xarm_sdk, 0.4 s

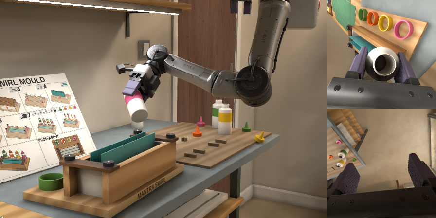R 250 -500 516, 0 0 -100, -49 -87 0, 94. L 446 470 203, 26 71 -66, -10 -66 -75, 50. Base. Camera -35 1707 388, 29 -94 -16, -96 -30 0
right.set_servo_cartesian([249.7, -500.2, 516.2, 179.9, -0.1, -29.3])
right.set_gripper_position(850)
left.set_servo_cartesian([446.4, 469.5, 202.9, -131.3, -5.5, -15.2])
left.set_gripper_position(450)
base.move(0.0, 0.0, 0.0)

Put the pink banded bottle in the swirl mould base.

left.set_servo_cartesian([468.7, 502.6, 220.8, -151.2, -29.9, 0.0])
left.set_gripper_position(396)
base.move(0.0, 0.2, 0.0)
